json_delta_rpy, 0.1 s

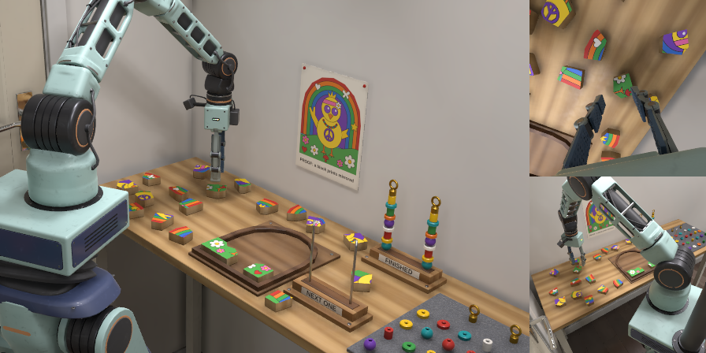R 567 -98 81, -1 0 -100, 97 25 -1, 54. Base. Camera -1116 -807 848, 87 30 -39, 34 -94 4

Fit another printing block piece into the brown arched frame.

{"arm": {"position": {"x": 2.5, "y": 1.5, "z": -2.1}, "rotation": {"roll": 0.2, "pitch": 0.0, "yaw": 0.6}}}
